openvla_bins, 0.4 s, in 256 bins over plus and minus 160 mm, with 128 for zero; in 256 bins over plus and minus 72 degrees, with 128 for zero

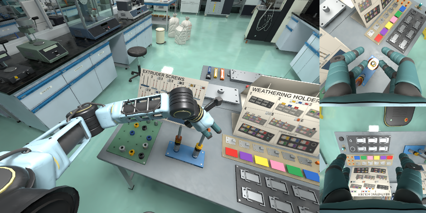R 502 125 233, 0 70 72, -95 -23 22, 112, tips 19 -66 131, 19 66 131, -19 66 131, -19 -66 131. L 194 76 506, 61 38 69, 32 68 -66, 37, tips 19 27 131, 19 -26 131, -19 -19 133, -19 22 133. Base. Head 19 46. Camera 687, 0 -70 -72

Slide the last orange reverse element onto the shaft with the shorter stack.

128 128 128 128 128 128 255 128 128 128 128 128 128 128 128 128 128 128 128 128 139 139 128 128 128 85 128 128 128 128 128 128 128 128 128 128 128 128 128 128 128 128 128
